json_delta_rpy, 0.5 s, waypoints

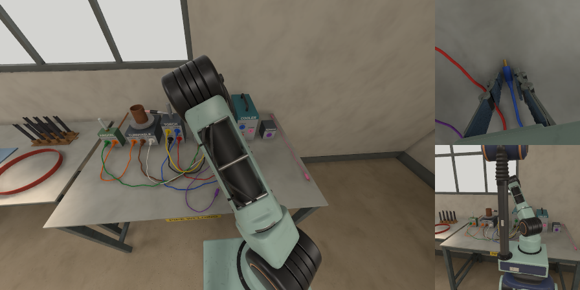R 460 -30 805, 15 -40 -90, -93 -37 1, 26. Base. Head -4 46. Camera 0 129 1482, 69 -5 -72, -7 -100 0

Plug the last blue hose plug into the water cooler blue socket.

{"arm": {"position": {"x": -0.1, "y": -0.1, "z": 0.1}, "grip": 0.00}, "base": {"forward": 0.4, "left": 0.0, "turn_left": -0.1}, "head": {"pan": 0.1, "tilt": 0.0}}
